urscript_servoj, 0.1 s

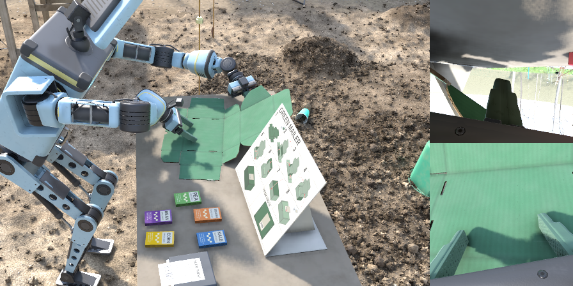R joints 129 12 -115 114 34 -70 105, 526 32 818, 71 23 -66, 30 -95 0, 96. L joints 92 36 -52 58 113 -45 113, 753 229 846, 57 -72 -40, 81 57 11, 0. Torso joints 325. Base. Camera 817 -1610 1948, -10 81 -58, 99 13 1
servoj([2.2509, 0.2104, -2.0033, 1.9972, 0.5912, -1.2254, 1.8301]) # right
rq_move(32) # right
servoj([1.6120, 0.6259, -0.9097, 1.0197, 1.9638, -0.7910, 1.9689]) # left
rq_move(255) # left
set_torso([0.325])
set_base([0.000, 0.000, 0.0000])

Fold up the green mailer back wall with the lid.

servoj([2.2350, 0.2055, -2.0171, 1.9730, 0.6169, -1.2015, 1.8142]) # right
servoj([1.6352, 0.5781, -0.9641, 1.0410, 1.9515, -0.7335, 1.9946]) # left
rq_move(254) # left
set_torso([0.323])
set_base([0.000, 0.000, 0.0006])
